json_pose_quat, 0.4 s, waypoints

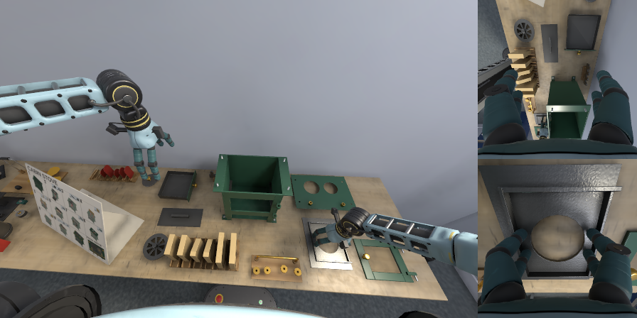R 351 -355 23, 0 0 -100, 1 -100 0, 87, tips 19 -52 132, 19 51 133, -19 51 133, -19 -52 133. L 455 269 385, 1 0 -100, 100 0 1, 112, tips 19 66 131, 19 -66 131, -19 -66 131, -19 66 131. Base. Camera 133 3 786, 64 4 -77, 6 -100 0
{"right": {"position": [0.351, -0.355, 0.023], "rotation": [0.001, -1.000, -0.005, 0.000], "gripper": 0.087, "thumb": [0.019, -0.052, 0.132], "index": [0.019, 0.051, 0.133], "middle": [-0.019, 0.051, 0.133], "ring": [-0.019, -0.052, 0.133]}, "left": {"position": [0.455, 0.269, 0.385], "rotation": [0.003, 0.708, 0.706, 0.001], "gripper": 0.112, "thumb": [0.019, 0.066, 0.131], "index": [0.019, -0.066, 0.131], "middle": [-0.019, -0.066, 0.131], "ring": [-0.019, 0.066, 0.131]}, "base": [0.000, 0.000, 0.000]}

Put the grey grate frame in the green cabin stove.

{"right": {"position": [0.360, -0.352, 0.100], "rotation": [-0.004, -0.999, 0.037, -0.004], "gripper": 0.112, "thumb": [0.019, -0.077, 0.123], "index": [0.019, 0.084, 0.119], "middle": [-0.019, 0.084, 0.119], "ring": [-0.019, -0.083, 0.119]}, "left": {"position": [0.453, 0.270, 0.385], "rotation": [0.004, 0.708, 0.706, 0.002]}, "base": [-0.001, 0.001, 0.000]}
